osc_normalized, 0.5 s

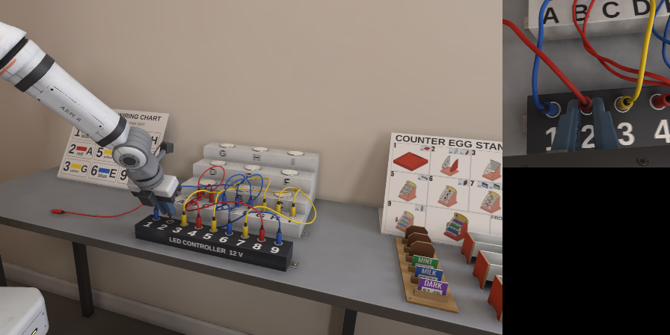R 401 351 77, 18 50 -85, 94 -34 0, 12. Base. Camera 584 -418 427, 4 96 -29, 100 -3 3

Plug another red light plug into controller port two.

[-0.001, 0.000, -0.124, 0.000, 0.000, 0.000, 1.00, 0.000, 0.000, 0.000]
